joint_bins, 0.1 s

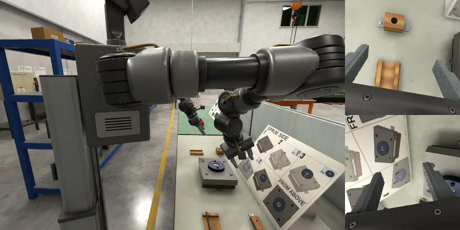R joints 96 25 -117 124 -60 -42 103, 516 -148 182, 53 13 -84, -84 20 -50, 60. L joints 94 51 -121 118 -33 -30 -61, 550 264 172, 53 -24 -82, -41 -91 1, 98. Torso joints 874. Base. Camera 68 -622 515, 28 93 -23, 96 -29 0

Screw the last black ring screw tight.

done
